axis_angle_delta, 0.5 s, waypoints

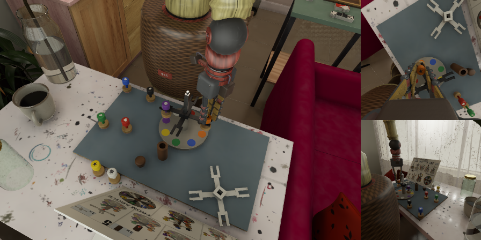R 350 236 126, 0 0 -100, 93 -36 0, 24. Camera 783 330 680, -55 -23 -80, -45 89 5

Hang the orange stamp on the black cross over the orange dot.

position: 0.1 -0.5 -0.8; rotation: -0.27 -0.26 0.93 0.6; gripper: 1.9
